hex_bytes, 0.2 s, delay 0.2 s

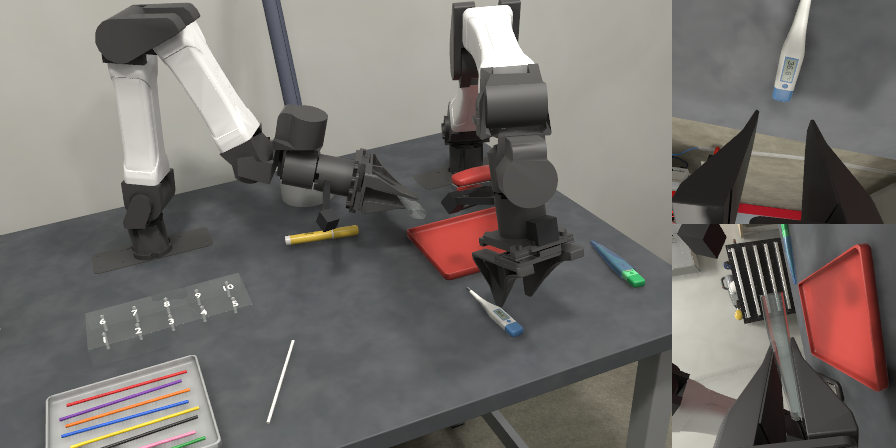R 62 493 937, 96 27 -8, -27 96 -7, 12. L 177 540 752, 11 96 -26, 92 0 39, 42. Camera 599, -5 49 87, 100 9 0

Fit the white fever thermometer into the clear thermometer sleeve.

800800800800800800F7F8077F68667FC7F97FF721
